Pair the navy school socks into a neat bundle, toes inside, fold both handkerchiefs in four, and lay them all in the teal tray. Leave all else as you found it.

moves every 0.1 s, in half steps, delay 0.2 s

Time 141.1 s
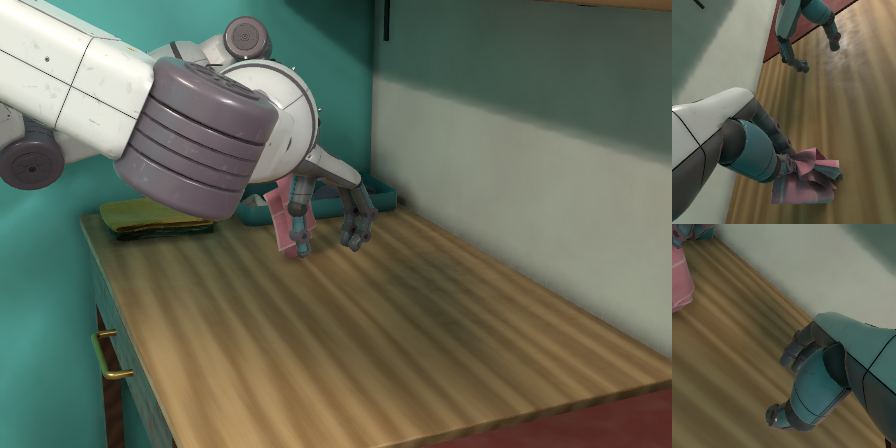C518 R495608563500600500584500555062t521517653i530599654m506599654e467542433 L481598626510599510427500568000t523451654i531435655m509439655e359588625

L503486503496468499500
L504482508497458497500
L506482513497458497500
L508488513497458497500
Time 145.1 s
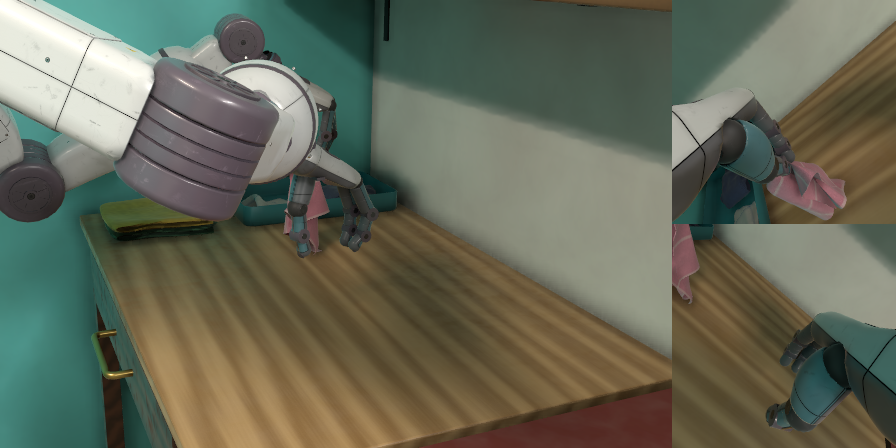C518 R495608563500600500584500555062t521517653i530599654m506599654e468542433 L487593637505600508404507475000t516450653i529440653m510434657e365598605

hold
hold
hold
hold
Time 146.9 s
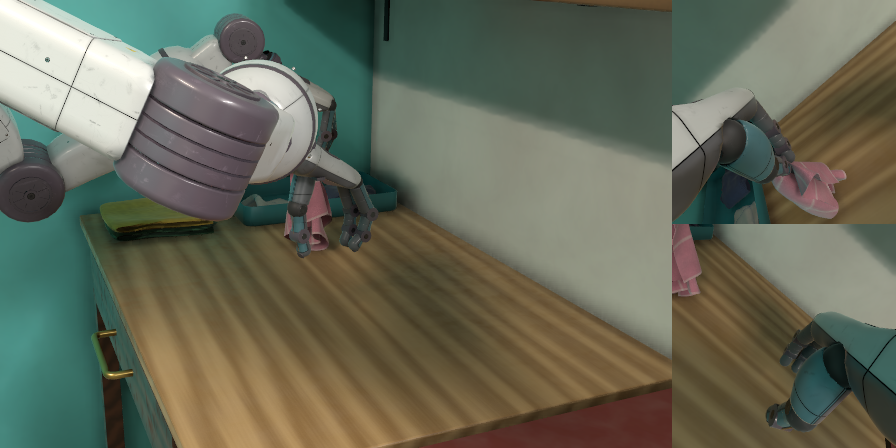C518 R495608563500600500584500554062t521517653i530599654m506599654e468542433 L487593637505600508404507475000t516450653i529440653m510434657e365597605

R471490535529522501500t500510500i500490500m500490500
R472488539531524502500t500499500i500500501m500498500
R473492542531524502500t501508499i500495500m500498500e476546509
R477494543531524502500t500499500i500498500m500499500e477546513
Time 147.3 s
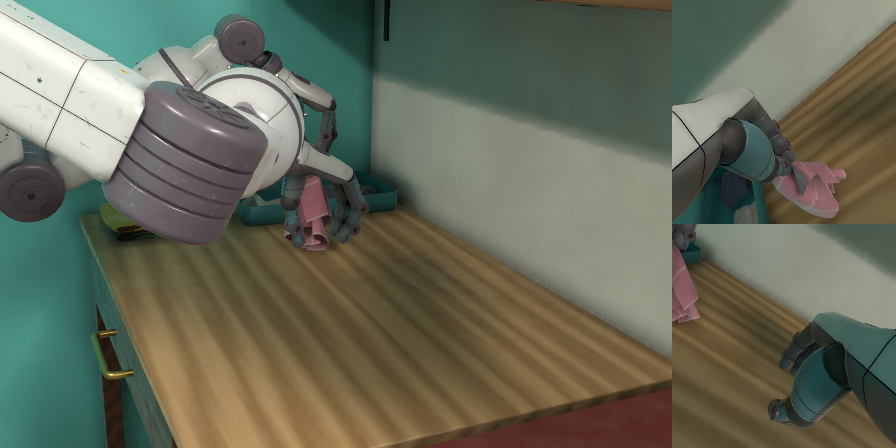C518 R492606569500599515590494544045t521526653i530590654m506591654e465547433 L487593637505600508404507475000t516450653i529440653m510434657e365598605

R479496544530524500500t500503500i500495499m500495500
R479500544529524501500t499502500i500497500
R480502546532524500500t501513498i500491498m500497499
R484504547532524500500t500500501i500500501m500499500
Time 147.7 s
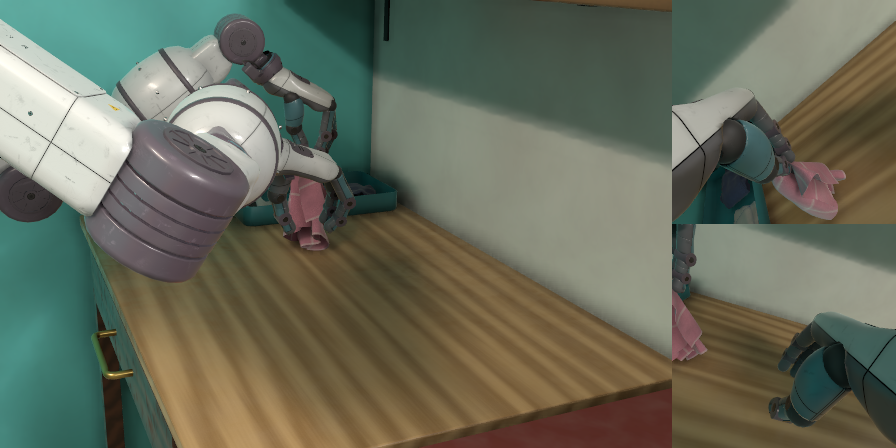C518 R487604579502594535596488526040t522527653i530587654m506588654e460557436 L487593637505600508404507475000t516450653i529440653m510434657e365598605

R484508547531522502500t500501500i500499500e460558531
R488506547529524501500t499496501i500503501e461554535
R490508547530524500500e456556538
R490512549532524500500e450560542
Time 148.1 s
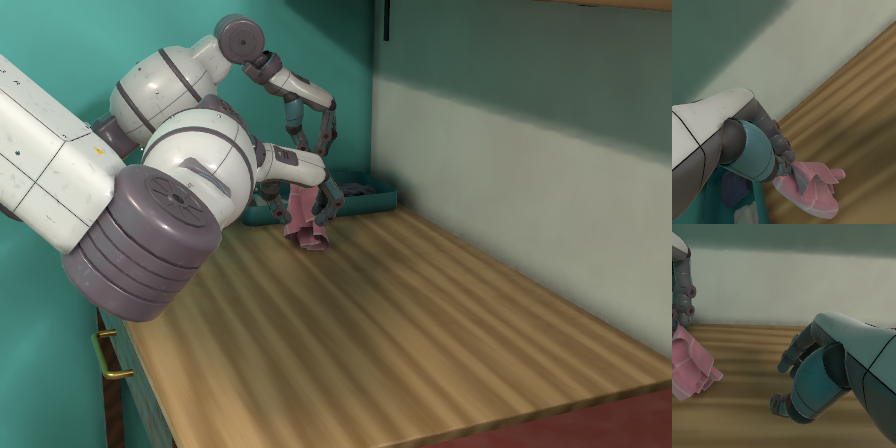C518 R484604589508584553599486508034t522531653i530584654m506587654e453569441 L487593637505600508404507475000t516450653i529440653m510434657e365598605

R490514549532524500500t500499500i500501500e447558545
R492514548532524500500e445556549
R494514549532524500500e442554552
R496518549531524502500e441552556
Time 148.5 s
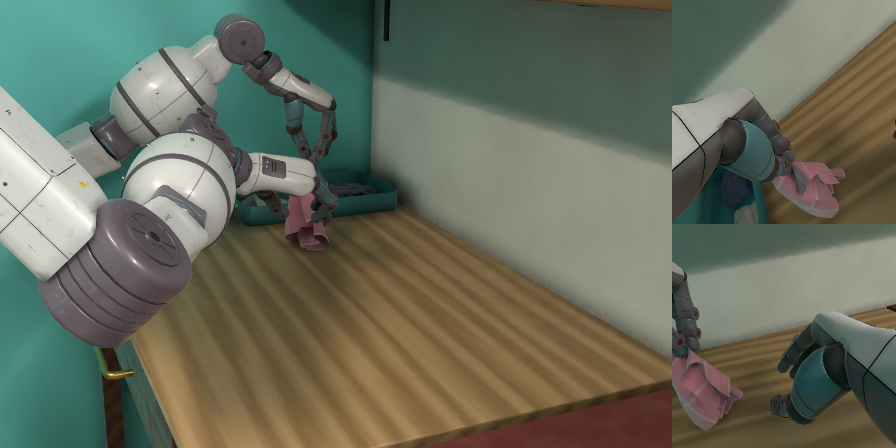C518 R483605597516574566599487491036t521530653i530586655m506587654e444579449 L487593637505600508404507475000t516450653i529440653m510434657e365597605

R497518552531524502500e441546562
R497518552532526500500e440542564
R498520550530526500500
R499518546527524501500
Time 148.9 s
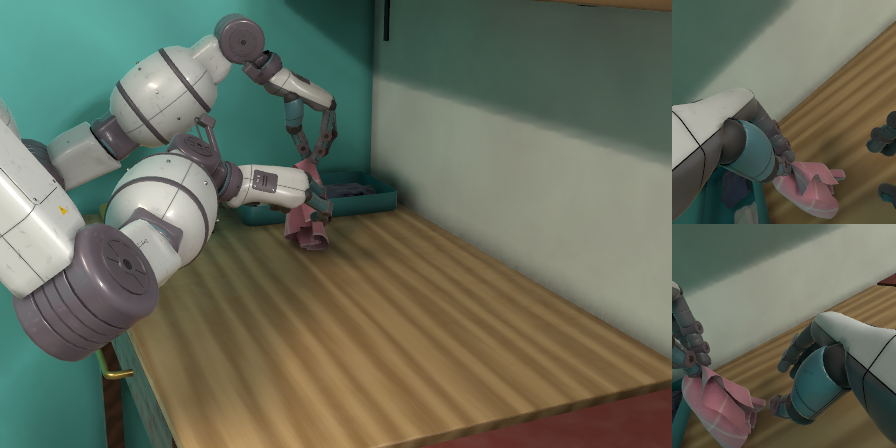C518 R483608609528557578595494471036t521530653i530586655m506587654e433589460 L487593637505600509404507475000t516450653i529440653m510434657e365597605

R498512531519514500500
R498506512
hold
hold
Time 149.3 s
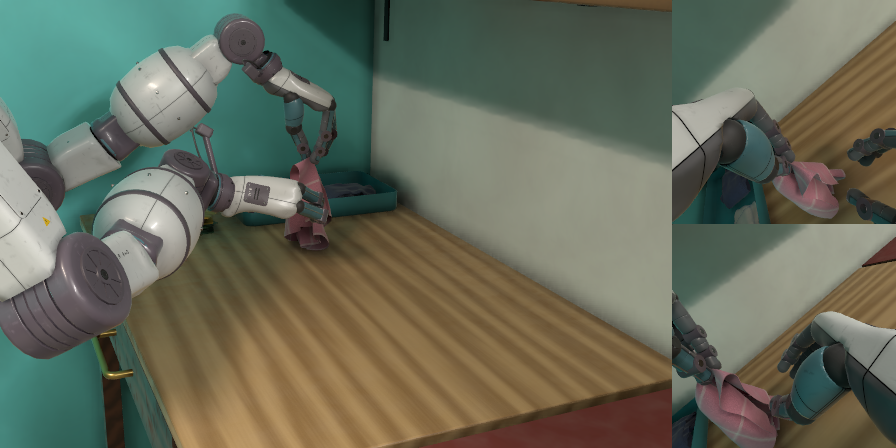C518 R483611617538544582591500458036t521530653i530586655m506587654e422595472 L487593637505600508404507475000t516450653i529440653m510434657e365597605

hold
hold
R499500502
hold
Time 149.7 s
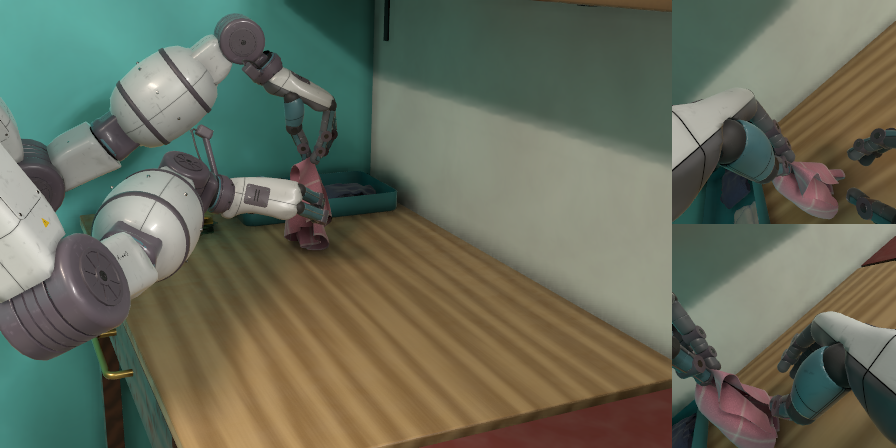C518 R484611616538544582591500458036t521530653i530586655m506587654e422595472 L487593637505600508404507475000t516450653i529440653m510434657e365597605

hold
hold
R504504514
R506508527
R507508536
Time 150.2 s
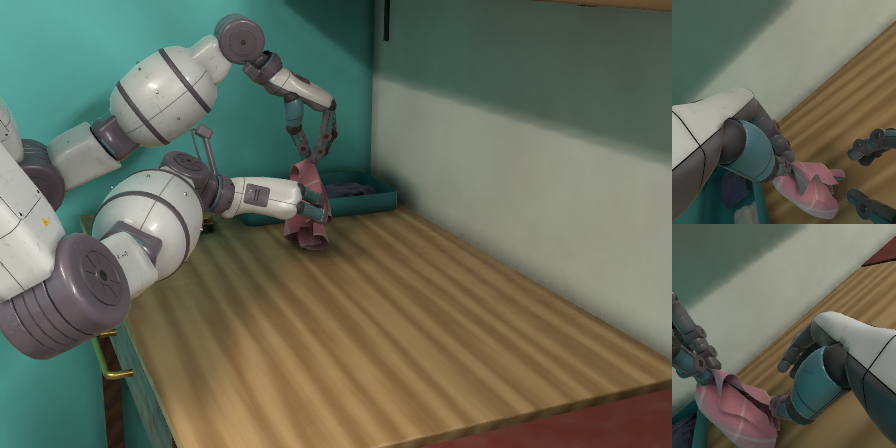C518 R483611617538544582591500458036t521530653i530586655m506587654e422595472 L487593637505600508404507475000t516450653i529440653m510434657e365597605

R509510535e502490537
R514508534e507488536
R518508529e507488534
R521510524e505490529
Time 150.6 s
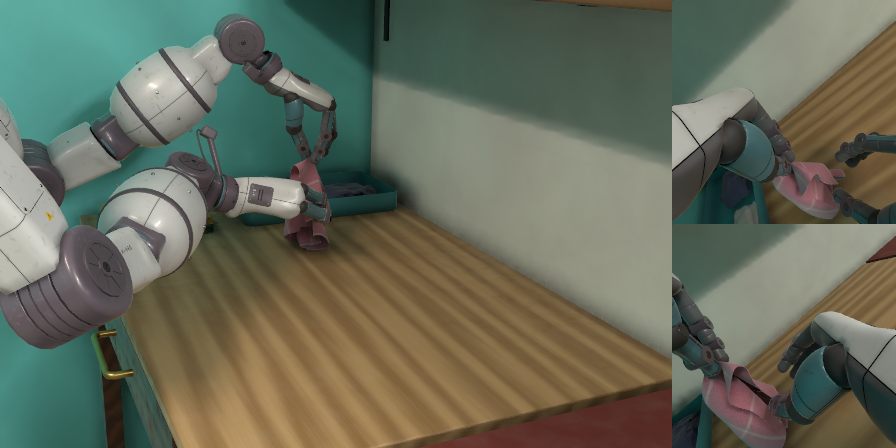C518 R485612623538544582591500458036t521530653i530586655m506587654e422594478 L487593637505600508404507475000t516450653i529440653m510434657e365597605

R525508519e509490524
R519502513
R507504504
hold
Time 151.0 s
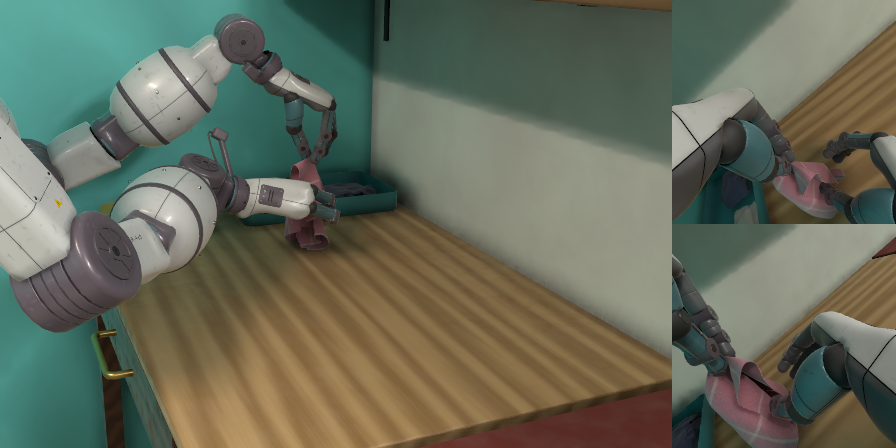C518 R489614628538544582591500458036t521530653i530586655m506587654e423592484 L487593637505600509404507475000t516450653i529440653m510434657e365597605

hold
hold
hold
hold
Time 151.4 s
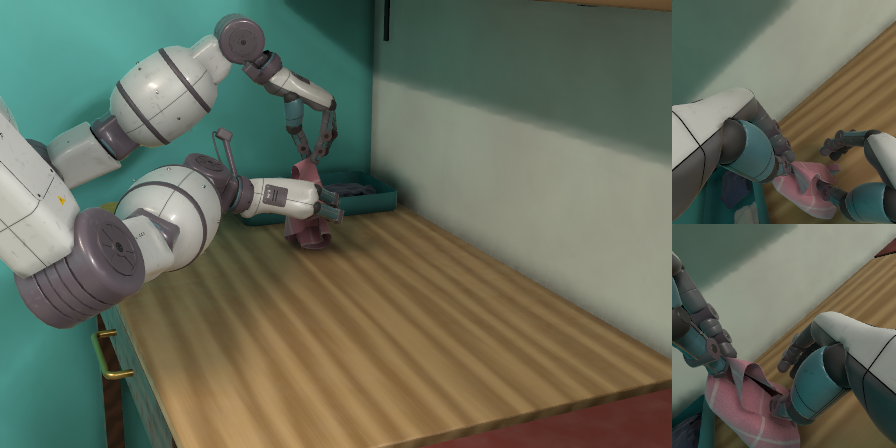C518 R490614629538544582591500458036t521530653i530586655m506587654e423592484 L487593637505600508404507475000t516450653i529440653m510434657e365597605

hold
hold
hold
hold
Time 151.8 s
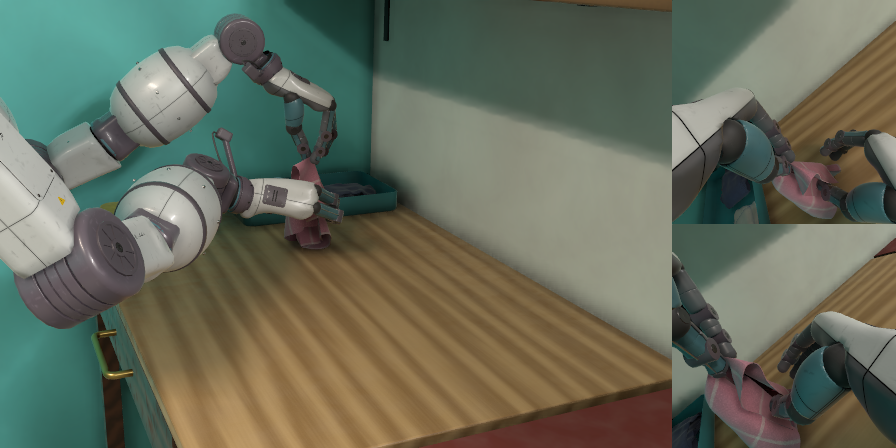C518 R490614629538544582591500458036t521530653i530586655m506587654e423592484 L487593637505600508404507475000t516450653i529440653m510434657e365597605

hold
hold
hold
hold
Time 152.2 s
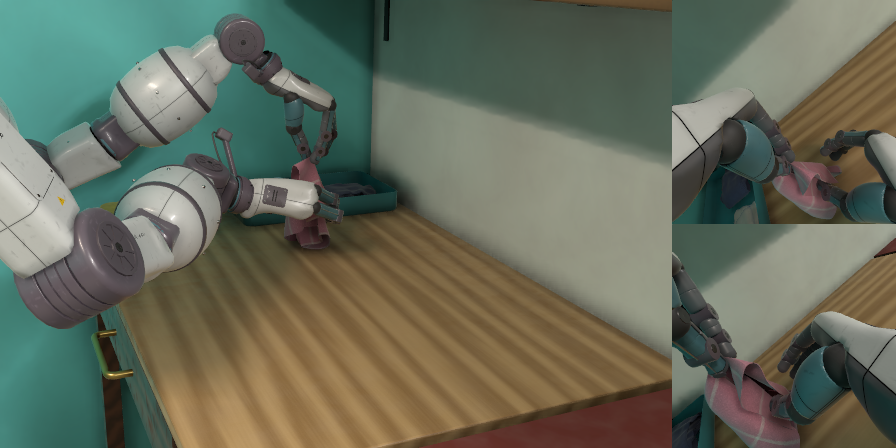C518 R490614629538544582591500458036t521530653i530586655m506587654e423592484 L487593637505600508404507475000t516450653i529440653m510434657e365597605

hold
Rt500502500i500498500m500499500
R499500502t500506500i500495500m500496500
R501500503i500494500m500496500
R501498503t500505500i500494500m500496500
R501498503t500504500i500494500m500496500
Rt500504500i500494500m500496500
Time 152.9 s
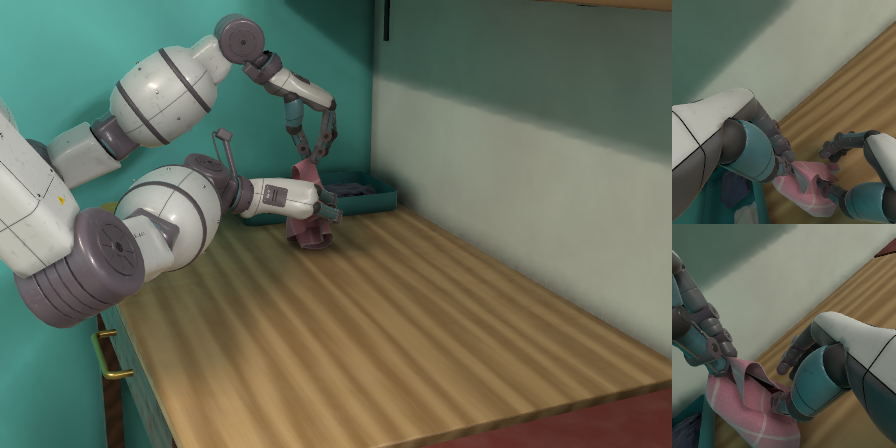C518 R490614629538544582591500458028t521534653i530582655m506584654e423592485 L487593637505600508404507475000t516450653i529440653m510434657e365597605

R501500503t500504500i500494500m500495500
R501500503t500505500i500494500m500495500
Rt500505500i500494500m500495500
R499500502t500505500i500494500m500495500
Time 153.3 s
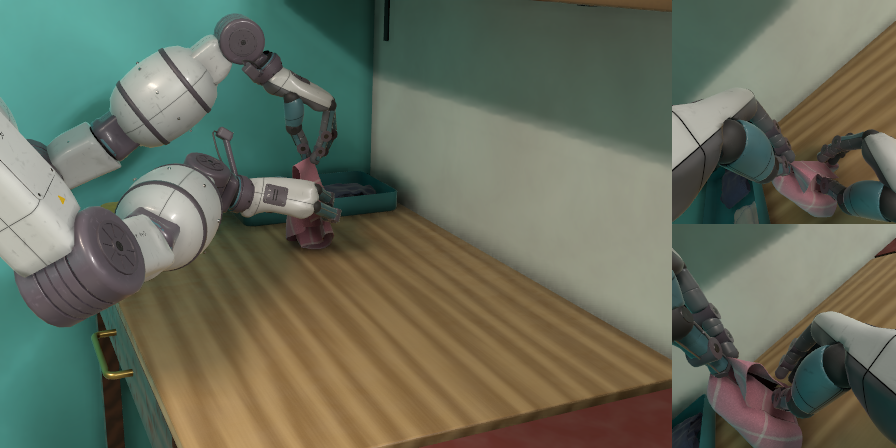C518 R490614629538544582591500458015t522540653i530573655m506577654e423592485 L487593637505600508404507475000t516450653i529440653m510434657e365597605

R501498503t500505500i500493500m500495500
R501498504t500505500i500493499m500495500
Rt500505500i500493499m500495500
Rt500506500m500495500
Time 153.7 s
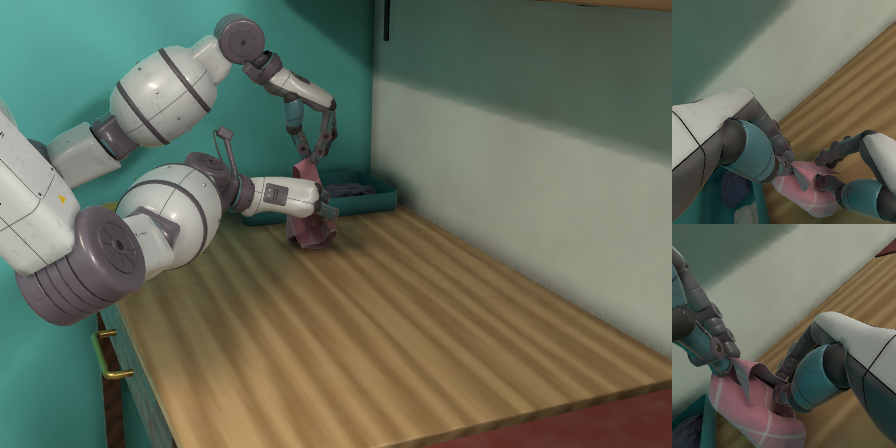C518 R491614630538544582591500458002t522546654i530566655m506571654e423592486 L487593637505600508404507475000t516450653i529440653m510434657e365597605

Rt500505499i500496499m500495500
Rt500502499i500497499m500495500
Rm500495500
Rt501518495i499488496m500497498
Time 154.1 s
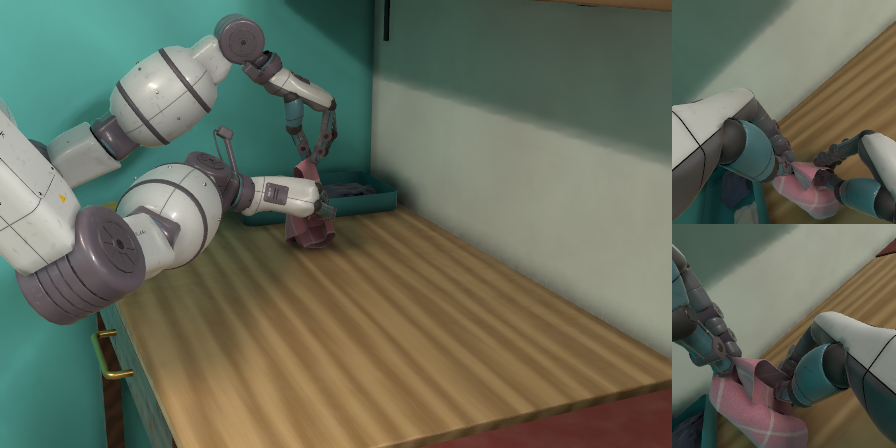C518 R490614630538544582591500458000t521547654i530566656m506565655e423591486 L487593637505600508404507475000t516450653i529440653m510434657e365597605

Rt503531488i498479491m501494495
Rt505542481i498471487m501491494
hold
Ri495478489
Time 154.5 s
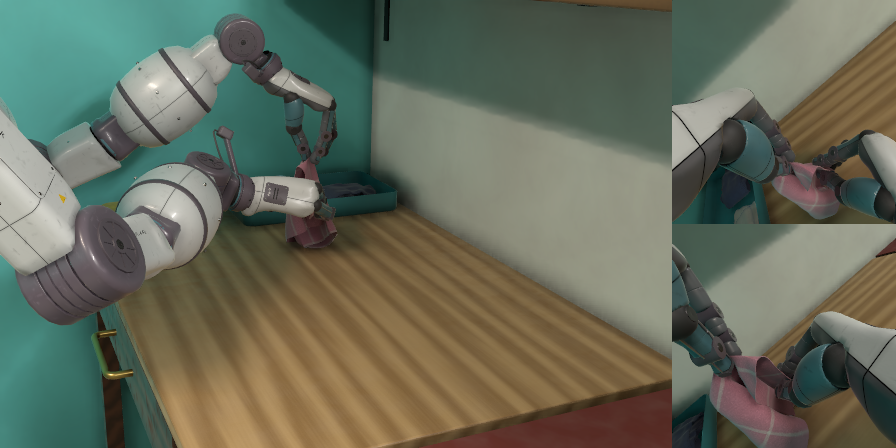C518 R490614630538544582591500458000t520550654i532563655m506562654e423591486 L487593637505600508404507475000t516450653i529440653m510434657e365597605

Ri497476488
hold
hold
hold
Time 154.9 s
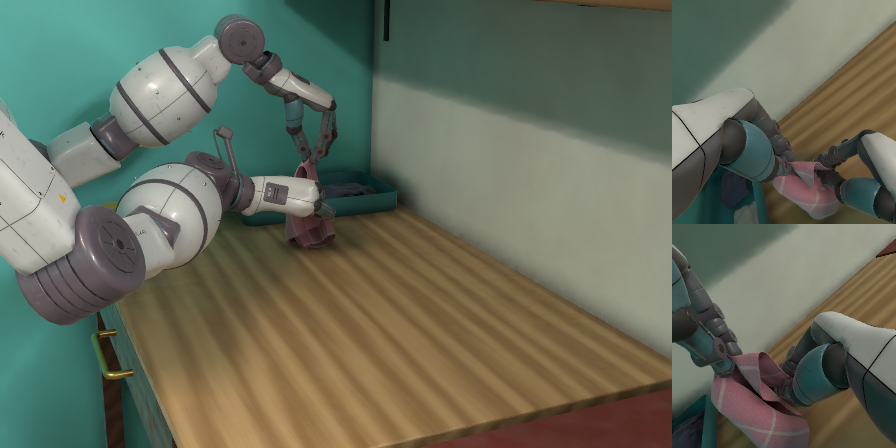C518 R490614630538544582591500458000t518552653i531561654m506564654e423591486 L487593637505600508404507475000t516450653i529440653m510434657e364597605

hold
hold
hold
hold
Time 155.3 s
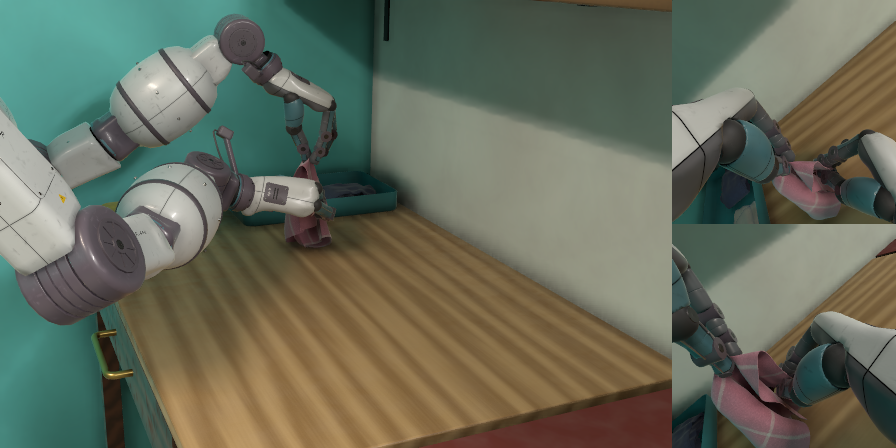C518 R490614630538544582591500458000t518552653i531561654m506564654e423591486 L487593637505600508404507475000t516450653i529440653m510434657e364597605

hold
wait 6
R500496494 L500502500t509466485i499516492m497515491
R498492487 L500506500t507486494i500500498m497501496
R498490480 L500510500t506512500i499484501m498485498
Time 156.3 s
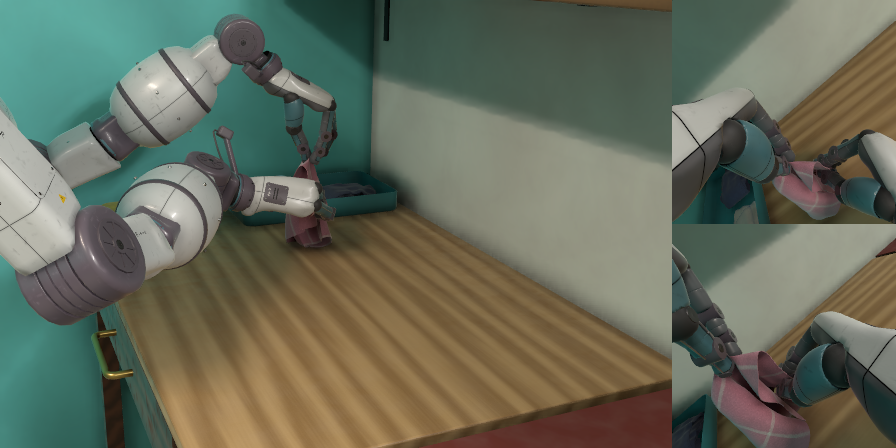C518 R490614630538544582591500458000t518552653i531561654m506564654e423591486 L487593637505600508404507475000t516450653i529440653m510434657e364597605

R498490480 L500510500t506522501i500478502m501485499
R498492480 L500510500t506525501i498475501m500483499
R496488480498500499500e510500478 L500510500t501513500i499486500
R499484460487494500500e526492454 L498508499t500503500i499495500m500496500
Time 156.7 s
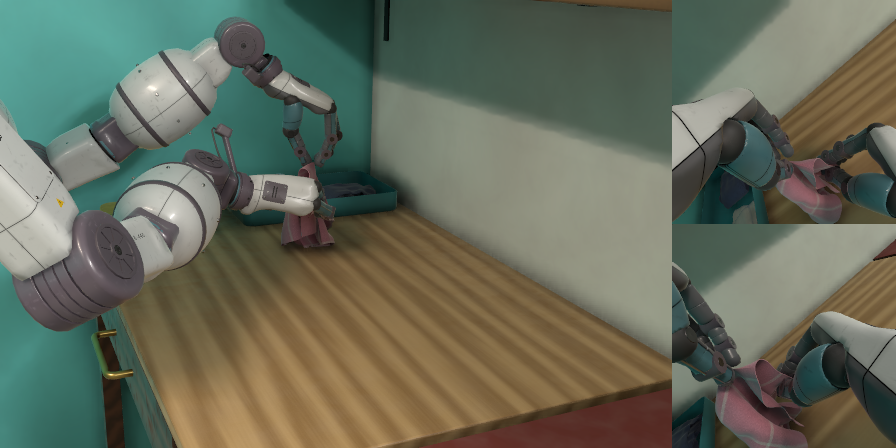C518 R490612627538544581591500458000t518552653i531561654m506564654e424592483 L487595637505600508404507475014t521459653i531426654m506422655e364598605

R503476436474486502500e545482429
R504472419466482501500e554474415
R502470418464480500500e560466417
R503470423464480500500e560460423
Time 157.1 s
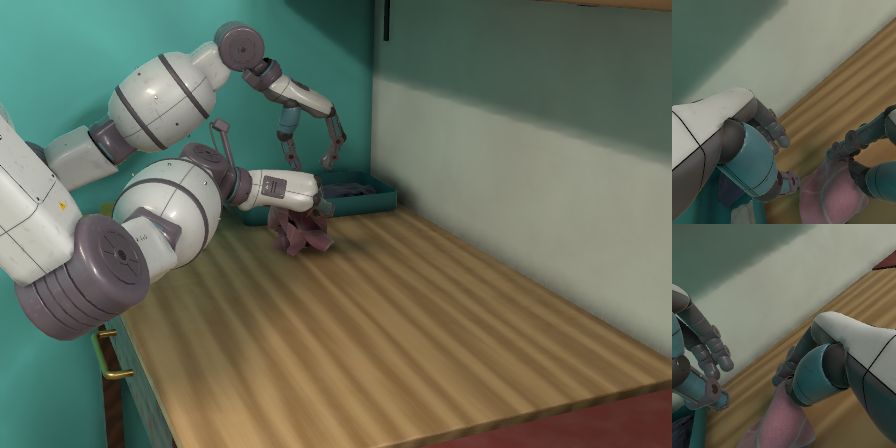C518 R490609619535550579592496462000t518552653i531561654m506564654e428591474 L487596637505600508404507475038t522471653i530413654m506414655e363598605

R504466425465480503500e561454428 L497498501498498499500
R504464425465480503500e557448433 L478488497485494493500
R504462425463480502500e557444437 L458482486473490487500
R502456427463480502500e555440445 L450482468465486484500
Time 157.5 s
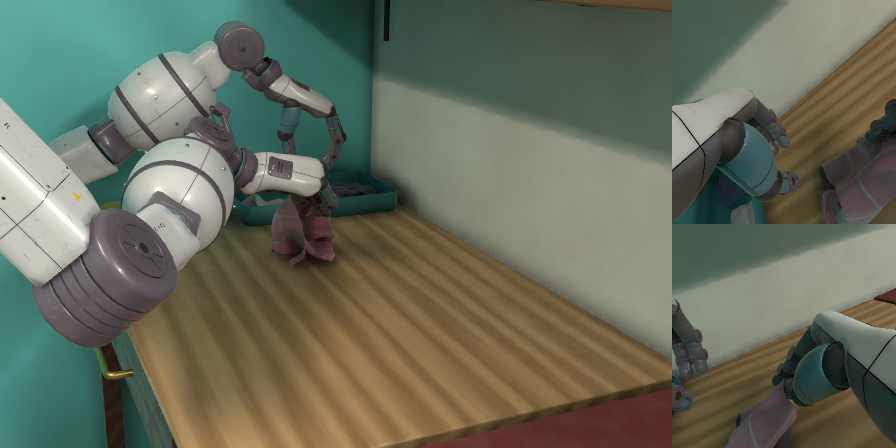C518 R490604603525568569596489475000t518552653i531561654m506564654e439584459 L487596637505600508404507474037t522471653i530413654m506414655e363598604

R501454429463480502500e553438448 L452496454465486484500e454530455
R502452431463480502500e552434454 L462506445465486484500e443528464
R504452434463480502500e551432460 L467512442465486484500e432524475
R502448437463480502500e549430468 L472514440463486483500e425518483
